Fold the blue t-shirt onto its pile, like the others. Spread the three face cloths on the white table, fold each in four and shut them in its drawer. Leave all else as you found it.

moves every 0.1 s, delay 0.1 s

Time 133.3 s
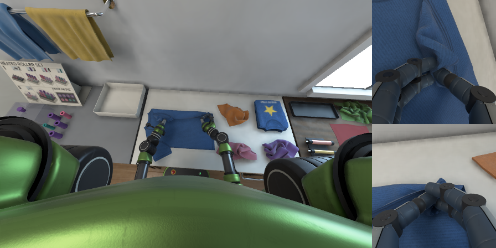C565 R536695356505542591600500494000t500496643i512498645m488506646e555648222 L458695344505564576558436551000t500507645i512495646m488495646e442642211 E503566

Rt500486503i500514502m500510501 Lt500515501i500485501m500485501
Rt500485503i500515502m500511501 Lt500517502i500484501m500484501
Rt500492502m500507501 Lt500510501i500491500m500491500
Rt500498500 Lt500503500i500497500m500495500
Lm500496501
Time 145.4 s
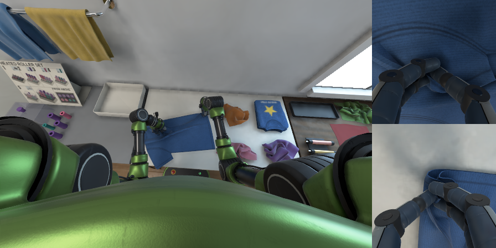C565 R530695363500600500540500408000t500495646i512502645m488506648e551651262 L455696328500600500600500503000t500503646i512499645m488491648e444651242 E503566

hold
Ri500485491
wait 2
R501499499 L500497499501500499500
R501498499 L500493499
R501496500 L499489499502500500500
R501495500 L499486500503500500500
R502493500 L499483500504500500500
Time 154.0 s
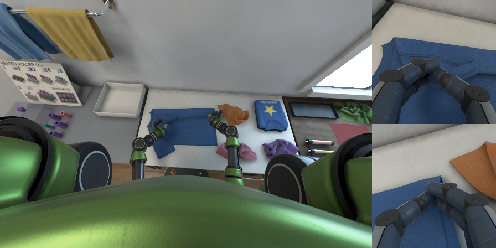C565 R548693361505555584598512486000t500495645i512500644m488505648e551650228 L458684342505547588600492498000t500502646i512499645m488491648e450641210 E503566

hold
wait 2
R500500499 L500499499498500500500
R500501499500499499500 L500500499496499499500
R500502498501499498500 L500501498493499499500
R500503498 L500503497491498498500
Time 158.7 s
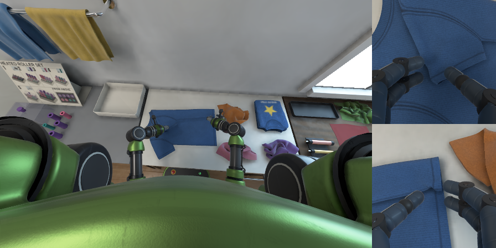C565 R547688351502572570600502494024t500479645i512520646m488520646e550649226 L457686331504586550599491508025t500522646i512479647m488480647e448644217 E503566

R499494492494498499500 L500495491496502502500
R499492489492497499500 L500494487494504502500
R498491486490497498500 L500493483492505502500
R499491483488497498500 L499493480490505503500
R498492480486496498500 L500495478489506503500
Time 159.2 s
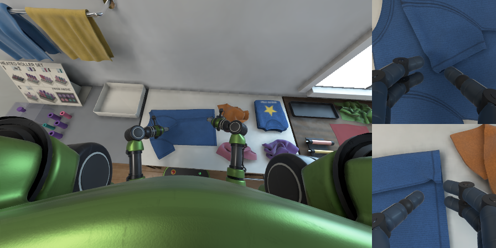C565 R547686347502578563600500497024t500479645i512520646m488520646e550649226 L457684327504590544600494504025t500522646i512479647m488480647e448644216 E503566

R499494478486496498500 L500495477489506503500
R498496477486496497500 L500497476489506504500
R498497477486496497500 L500498475489506504500
R498497476486496497500 L500499474489506503500
R498499475486496498500 L499500474490506502500
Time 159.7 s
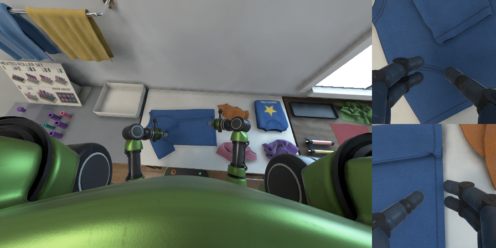C565 R546684337502589545600496504024t500479645i512520646m488520646e551650229 L457683316502596528600499495025t500522646i512479647m488480647e447645217 E503566

R498501474486495499500 L500502473491506502500
R498503473486494499500 L500505472492505502500
R498507472486494500500 L500508471492505501500
R498510471486494500500 L499511470492505501500
R497513469486494500500 L499514470492505501500
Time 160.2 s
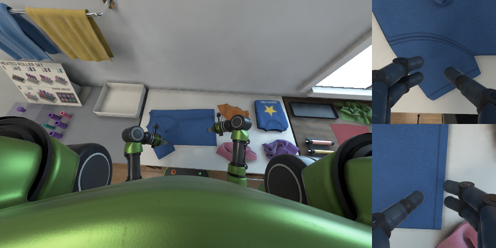C565 R545685324501597525599496513024t500479645i512520646m488520646e551650230 L457684303501599514599501486025t500522646i512479647m488480647e447643213 E503566

R497515469487494499500 L500515470492505501500
R497515472488495500500 L500515473493504501500
R498514476489496500500 L500514476494504501500
R499512481492497500500 L499511482496503500500
R499509486494497500500 L500508487497502500500
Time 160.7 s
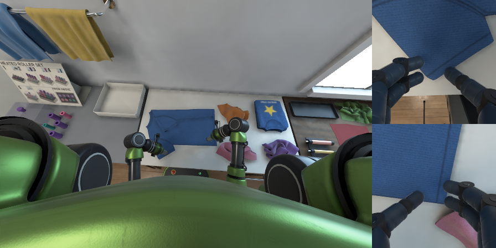C565 R544691311500600505598499521024t500479645i512520646m488520646e551650228 L457691290500600503598501479025t500522646i512479647m488480647e448640207 E503566

L500504493498501500500
L500502497
R500500499
hold
hold
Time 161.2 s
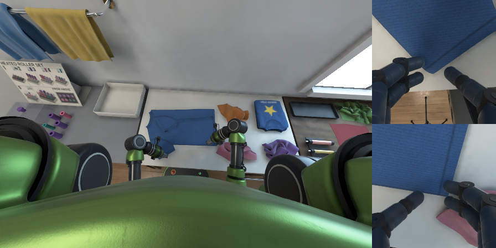C565 R544694307500600500597500524024t500479645i512520646m488520646e551650227 L457693287500600500597500477025t500522646i512479647m488480647e448639205 E503566

R500501500 L500502500
R499504500 L500504501
R499506500 L500507501
R499508500 L500508502
R499508499 L499509501
R498509499 L499509502
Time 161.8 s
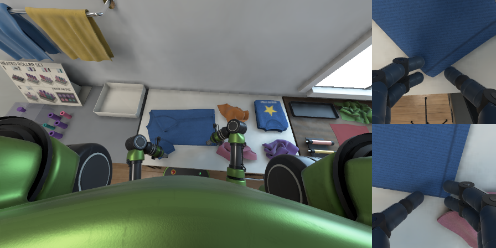C565 R543696307500600500597500524024t500479645i512520646m488520646e551649226 L457695287500600500597500477025t500522646i512479647m488480647e448639206 E503566

R499508499 L499508501
R499506500 L500507501
hold
hold
hold
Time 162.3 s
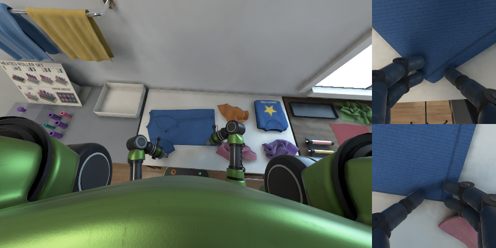C565 R543698307500600500597500524024t500479645i512520646m488520646e551649226 L457698288500600500597500477025t500521645i512479646m488480647e448639207 E503566

R499502499t500504500i500496500m500496500 Lt500496500i500505500m500505500
R497502499
R496502499 Lm500505500
R496502499t500504501i500496501m500496501 Lt500496501i500504501m500505500
R497502499t500504501 Li500504501m500505500
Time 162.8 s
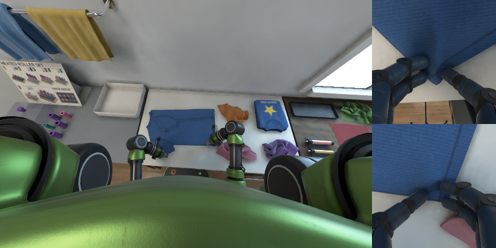C565 R542698307500600500597500524016t500483645i512516646m488516646e552649226 L457698288500600500597500477016t500517645i512484646m488485647e448639207 E503566

R497502498t500504500i500496500m500496500 Lt500496501i500505500m500505500
R496502498t500505500i500495500m500495500 Lt500495500i500506500m500505500
R496502499t500505500i500495500m500495500 Lt500495500i500505500m500505500
Rt500505500i500496500m500496500 Lt500495500i500505500m500506500
Rt500505500i500496500m500496500 Lt500496501i500505500m500506500
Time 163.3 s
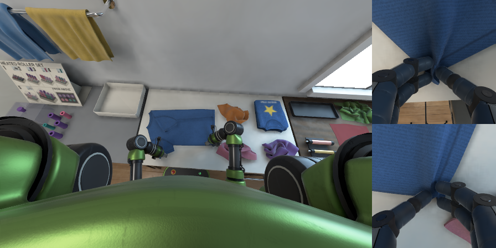C565 R540698307500600500597500524003t500490645i512510646m488510646e552649225 L457698288500600500597500477002t500510645i512491647m488492647e448639207 E503566

Rt500505500i500496500m500496500 Lt500501501i500505500m500506500
Rt500505500i500496500m500496500 Lt500501500i500506500m500507499
Rt500505500i500495500m500496500 Li500507499
Rt500505500i500495500m500495500 Lt500494497i500505497m500506497
Rt500500499i500499500m500495500 Lt500484493i500511494m500512494
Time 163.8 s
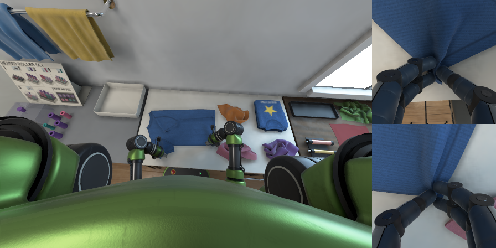C565 R540698307500600500597500524000t500494646i512508647m488505647e552649225 L457698289500600500597500477000t500512646i512495648m488496648e448639207 E503566

Rt500507497i500494498m500495498 Lt500475487i500518490m500519489
Rt500517491i500486494m500488494 Lt500473485i500520489m500521488
R500503499t500525486i500480490m500482490
Rt500526484i500478489m500481489 Lt500475486
hold
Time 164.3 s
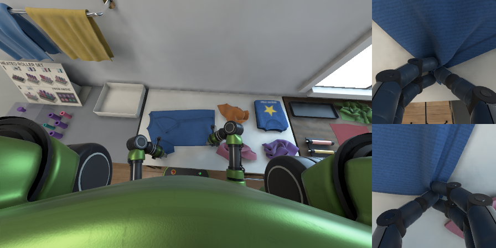C565 R540698307500600500597500524000t500498645i512506647m488502646e552649225 L457698288500600500597500477000t500509644i512496646m488497647e448639207 E503566

hold
Rt500522486
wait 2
R500500499 L500500500
R500499499500501500500 L500497500500499500500
R500497499500502500500 L500493500500498500500
R500496500500503500500i500480489 L500490500500496500500
R500495500500504500500 L500488501500495500500
R500494501500505500500 L500487502500494500500
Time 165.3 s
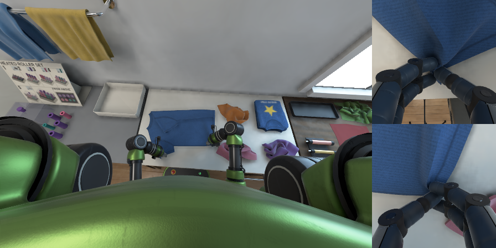C565 R541697306500600500598500522000t500501643i512503646m488501646e552649224 L457696288500600500598500479000t500509645i512496646m488497647e448639206 E503566

R500493502500506500500 L500485504500492500500
R500493503500507500500 L500483506500491500500
R500492504500509500500 L500480509500488500500
R500491505500510500500 L500479512500486500500
R500490507500512500500 L500478515500484500500
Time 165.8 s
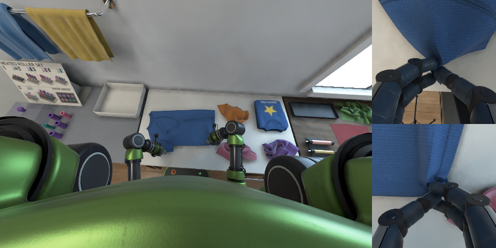C565 R541694308500600500599500512000t500501643i512502646m488501646e552649224 L457689291500600500600500492000t500509644i512496646m488497647e448639207 E503566

R500490509500513500500 L500478518500483500500
R500491510500514500500 L500479521500483500500
R500492511500515500500 L500480523500482500500
R500492512499515500500 L500482525501483500500
R501492513498515500500 L500483526501483500500
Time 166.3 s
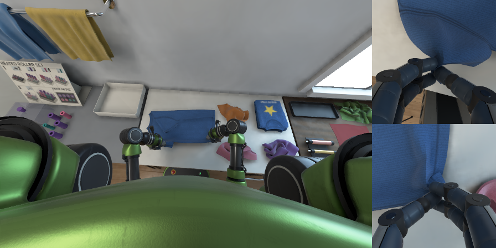C565 R541690312500600500600500491000t500501643i512502646m488501646e552649226 L457679299500600500598500519000t500509644i512496646m488497647e447643212 E503566

R501493514497515500500 L500485529501484500500
R501494514495515500500 L500487530500485500500
R500495515494514499500 L500489532499487500500
R500495516493514499500 L500490533498489500500
R500496517492513499500 L500492534496493501500
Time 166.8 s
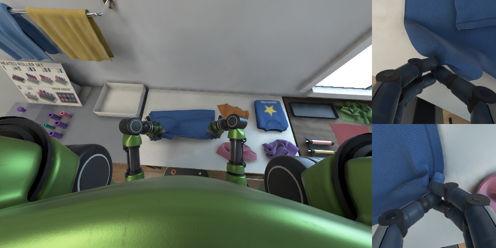C565 R541687318500600494595498468000t500501643i512502646m488501646e553651232 L457673312500600500591500542000t500508644i512496646m488497647e445647225 E503566

R500497517491512499500 L500495534494496501500
R500498517490511499500 L500497535492499501500
R500499517490510499500 L500499535490500500500
R500499517490508499500 L501501535489500500500
R501500516490506499500 L501503534489500501500
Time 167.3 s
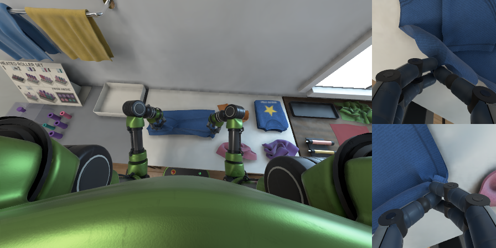C565 R541686325499598479587491452000t500501643i512502646m488501646e554652245 L457671328499599489588506548000t500508644i512496646m488497647e444652248 E503566

R501501515490504499500 L500505533488500501500
R501503515490502500500 L500507531487500501500
R500504515489501500500 L500510531487500501500
R500505514489500500500 L500512529487500501500
R500505513489500501500 L500513527487500501500
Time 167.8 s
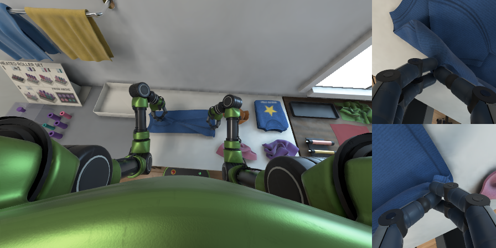C565 R541687332498593463584482449000t500501643i512502646m488501646e554651260 L457674343498595469588516545000t500508644i512496646m488497647e443650272 E503566

R500506512490500501500 L500515525487500501500
R501507511491500501500 L500517523487500501500
R501507510491500500500 L500518521488500500500
R500507508491500500500 L500519518489500500500
R500508507492500500500 L500520515490500501500
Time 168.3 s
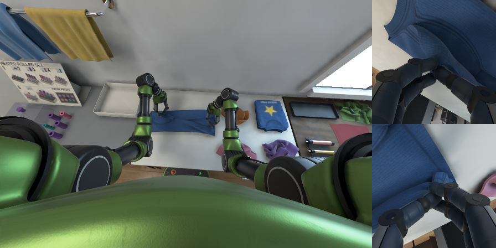C565 R541690337497586448584474452000t500501643i512502646m488501646e555648272 L457681354497586449587527540000t500508644i512496646m488497647e443644290 E503566

R500508505493500501500 L500519511491500501500
R500507504495500501500 L500518508493500501500
R500506502496500500500 L501516506494500500500
R500506501497500500500 L501514504495500500500
R500505500497500500500 L500512502497500500500
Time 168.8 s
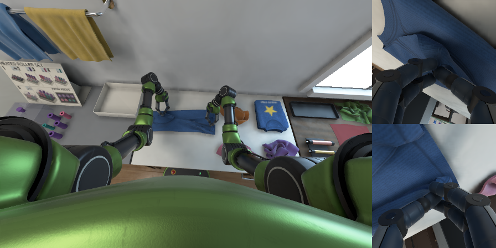C565 R541693340496579439584470456000t500501643i512502646m488501646e555646279 L457690359496578437587533536000t500508644i512496646m488497647e444638301 E503566

R500504500 L500510500498500500500
R500503500498500500500 L500508499
L500505499499499500500
R500501499 L500503500
hold
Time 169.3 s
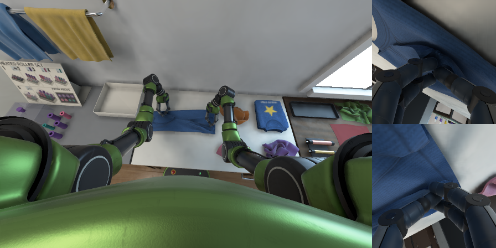C565 R541696340496577436584468457000t500501643i512502646m488501646e555645282 L457694359496575434587535535000t500508644i512496646m488497647e444636304 E503566

hold
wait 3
L499499498
hold
hold
hold
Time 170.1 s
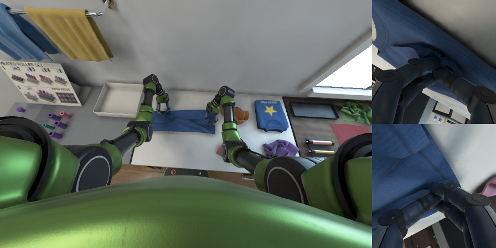C565 R541696340496577436584468457000t500501643i512502646m488501646e555645282 L457695359497575434587535535000t500508644i512496646m488497647e444636304 E503566

hold
R500498498501500500500 L500496498501500501500
R500497498502500500500 L500492497503500501500
R500495496503500500500 L500487495506500500500
R500494495505500500500 L500483492508499500500
R500492494506500500500 L500479490511499500500
R500492492507500500500 L500476487513499500500
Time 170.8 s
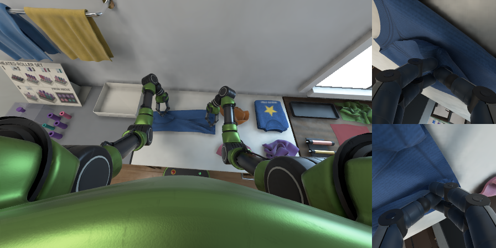C565 R541694339497579439584469456000t500501643i512502646m488501646e555646279 L457691358497579439587533537000t500508644i512496646m488497647e444639299 E503566

R500491491508500499500 L500473484515499500500
R500490489509500499500 L500471481516499500500
R500490488510499500500 L500471477516499500500
R501490487510499500500 L500471474515499499500
R501491486510499500500 L500472471515499499500
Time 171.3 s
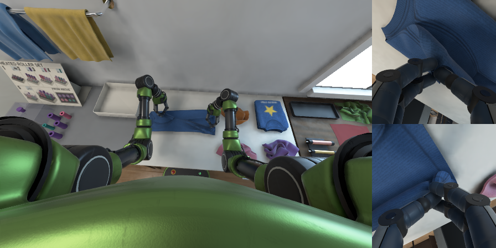C565 R541691336497587450584475452000t500501643i512502646m488501646e555649270 L457679352497591459586523546000t500508644i512496646m488497647e443647283 E503566

R500491485510499500500 L500472469515500499500
R500492485511499500500 L500475466515500499500
R501493484511499500500 L500478465514500499500
R501495484510498500500 L500485465513500499500
R500497485509498500500 L500491466512501499500
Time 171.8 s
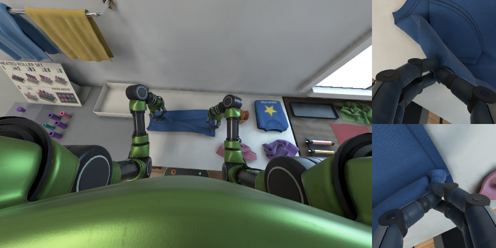C565 R541687330498594465585483450000t500501643i512502646m488501646e554651257 L457668339499599483586509550000t500508644i512496646m488497647e443651263 E503566

R500499485507498500500 L500499465510502500500
R500500485506499500500 L500505465508503500500
R501501484505498500500 L500511464506503500500
R501502483505498500500 L500515463505503500500
R500503484505498500500 L501518464505504500500
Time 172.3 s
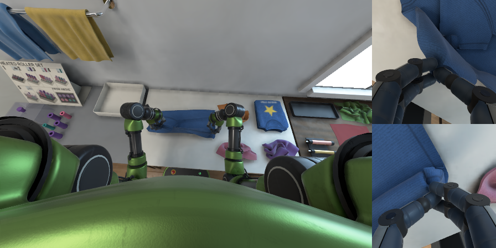C565 R542687324499597476586489451000t500501643i512502646m488501646e554652245 L457667324500600498587501548000t500508644i512496646m488497647e444651239 E503566

R500503485504499500500 L501518466506504499500
R500502488504499500500 L500516472506504499500
R500502490504498500500 L500512478506503500500
L500508487
R500500498 L500504496
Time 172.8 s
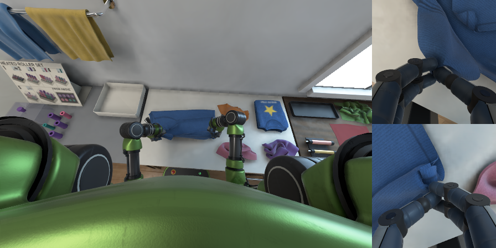C565 R542688318499599483588493452000t500501643i512502646m488501646e553651236 L457675310500600507590497543000t500508644i512496646m488497647e445644216 E503566

R500498504499501500500 L500500507499499500500
R500497508497502500500 L500497515497498500500
R500497512495502500500 L500495522495497500500
R500497513495501500500 L500495527495497500500
R500497514494501500500 L500496528494497500500
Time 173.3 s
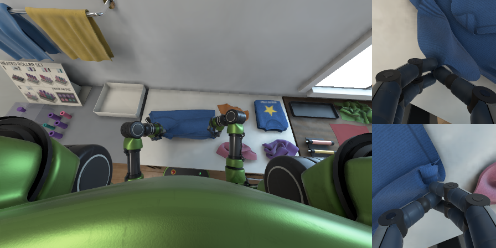C565 R542687320499598481587492452000t500501643i512502646m488501646e553651239 L457675313500600506589498545000t500508644i512496646m488497647e445646220 E503566

R499498514494502500500 L500497528494497500500
R499499514493502500500 L500500527491496500500
R500501514491502500500 L500504528489496501500
R500502516490502500500 L500508529487497501500
R500504517490502500500 L500511529487497501500
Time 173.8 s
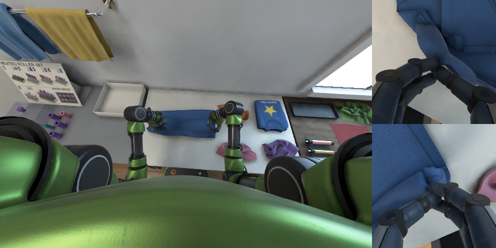C565 R542687326498596471586486451000t500501643i512502646m488501646e554652251 L457675326500600493587504549000t500508644i512496646m488497647e444651241 E503566

R500505516490502500500 L499514528487497501500
R500505515490502500500 L499515526487497502500
R501505514489502499500 L499516524486497502500
R501506513489502499500 L500516522485498502500
R501508512489502500500 L500517519485498501500
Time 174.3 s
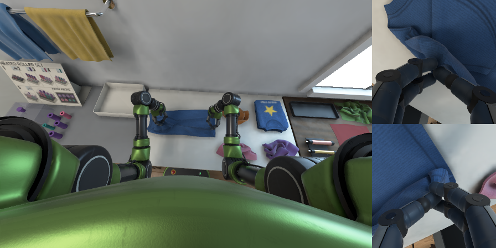C565 R542689333497589455584478451000t500501643i512502646m488501646e554650265 L457681338498596471584517551000t500508644i512496646m488497647e443651263 E503566

R501509511489502500500 L500518517484498501500
R501509509489501500500 L500519515485498502500
R500509508490501499500 L500518513486499502500
R500508506492501499500 L500516509488499502500
R500506504494501500500 L500514507490499501500
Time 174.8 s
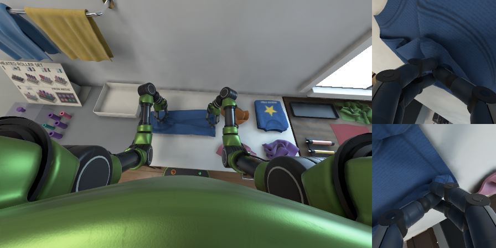C565 R542693338497579439583469454000t500501643i512502646m488501646e555647277 L457690345497586448582531547000t500508644i512496646m488497647e444648280 E503566

R500505503495501500500 L500511504493499501500
R500504502 L499507503496500500500
R500502501498500500500 L499504501498500500500
L500501500
hold
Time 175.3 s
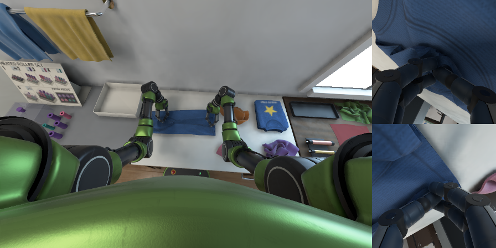C565 R542696339496575434582465456000t500501643i512502646m488501646e555645282 L457694348497579439582538544000t500508644i512496646m488497647e444645287 E503566

hold
hold
hold
R501499500 L500500501499500500500
R501500501499500500500 L500500503498500500500
R501500502497500500500 L500500505496500501500
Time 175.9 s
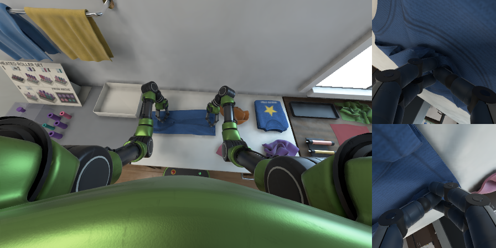C565 R542696340496574433583465456000t500501643i512502646m488501646e555645283 L457695348497579438582538544000t500508644i512496646m488497647e444645288 E503566

R501500502497500500500 L501500506495500501500
R501500503497500500500 L501500507495500500500
R501501502497500500500 L501500507495500500500
R501501502497500500500 L501500506496500500500
R501500502498500500500 L501500504497500500500
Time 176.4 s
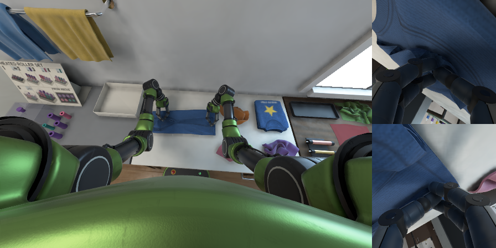C565 R542696341496571429583462458000t500501643i512502646m488501646e555643286 L457695351496573432581542541000t500508644i512496646m488497647e444642294 E503566

L500500502
hold
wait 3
Rm500483491 Lt500477487
Rt500511492i500491494m500491494 Lt500485492i500511494m500512493
Rt500491500i500507499m500508499 Lt500502498i500494499m500494498
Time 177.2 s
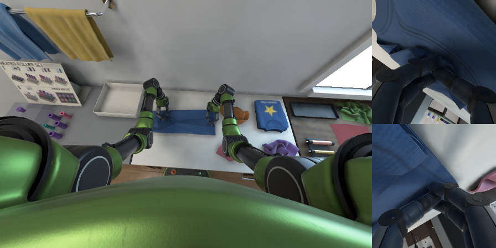C565 R543696341496570428583462458000t500501643i512502646m488501646e556642288 L457695352496572431581542540000t500508644i512496646m488497647e444640297 E503566

Rt500481502i500517501m500521501 Lt500516501i500482501m500482500
Rt500476503i500515501 Lt500519502i500480501m500479500
Rt500480503i500516502m500516502 Lt500516502i500484501m500483501
Rt500489501 Lt500510501i500493500m500492500
Ri500506500m500504500 Lt500508501
